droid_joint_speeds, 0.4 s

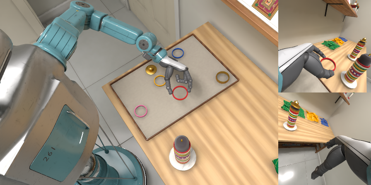R joints 43 48 -26 103 49 -81 20, 526 -316 306, 0 0 -100, 99 15 0, 96, tips 15 -12 123, 21 106 124, 4 106 125. L joints -41 49 22 115 89 -23 22, 361 369 206, 34 -72 -61, -91 -42 0, 35, tips 17 -13 124, 16 -81 125, 7 -44 66. Torso joints 436. Base. Camera 536 -84 1119, -31 38 -87, 91 38 -15

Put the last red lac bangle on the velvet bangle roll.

[0.00, 0.00, 0.00, 0.00, 0.00, 0.00, 0.00, 0.00, 0.000, 0.000, 0.000, 0.000, 0.000, 0.000, 0.000, 0.000, 0.000, 0.65, -0.18, -0.37, 0.50, -1.42, -0.58, 1.36, 0.79, 0.000, 0.000, 0.000, 0.000, 0.000, 0.000, 0.000, 0.000, 0.000, 0.002, 0.000, 0.000, 0.000]
